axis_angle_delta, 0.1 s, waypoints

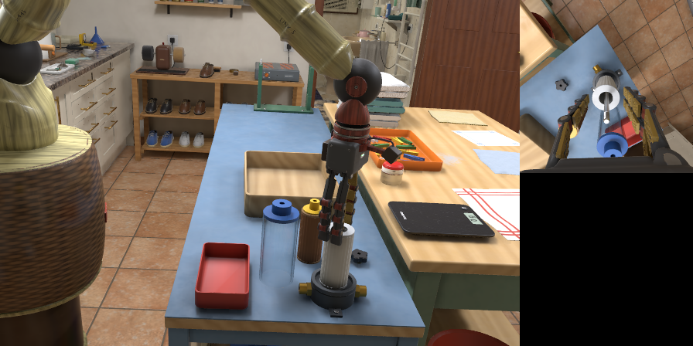R 644 -361 168, 0 0 -100, -74 -67 0, 72. Base. Camera 241 -1096 597, 28 88 -37, 96 -28 5

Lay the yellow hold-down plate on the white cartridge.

position: 0.1 0.0 4.2; rotation: -0.49 0.05 -0.87 0.4
base: 0.1 -0.1 0.0
